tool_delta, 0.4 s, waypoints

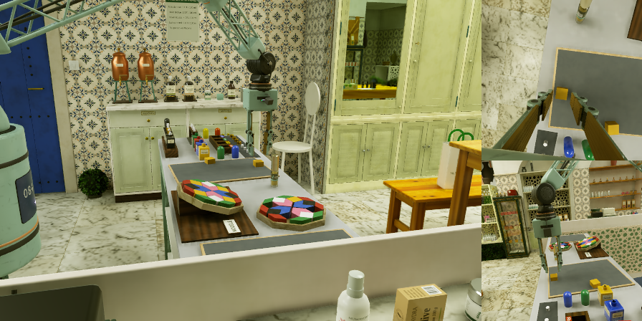R 76 377 1510, -1 100 -1, -96 -1 -29, 49. Camera 1204, 0 27 96, 100 -1 0

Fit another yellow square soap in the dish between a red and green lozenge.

R500500531501499500500
